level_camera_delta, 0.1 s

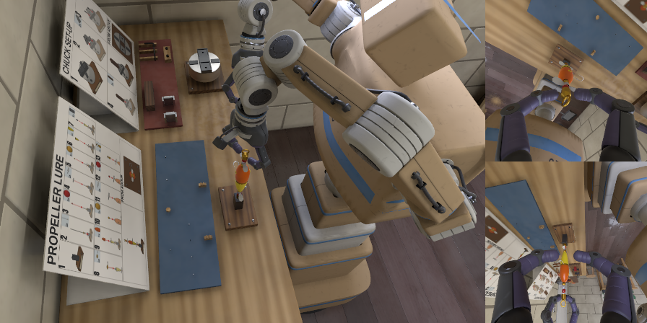R 65 727 643, -1 87 -50, 100 -1 -4, 20, tips 0 -18 130, 0 19 131. L 57 685 452, 1 100 1, -70 0 72, 22, tips 0 20 130, 0 -19 131. Base. Camera 944, 6 84 54, 100 -8 0

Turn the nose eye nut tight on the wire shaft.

R500500500t500500500i500500500 L500500500500446500500t500500500i500500500 B500500500
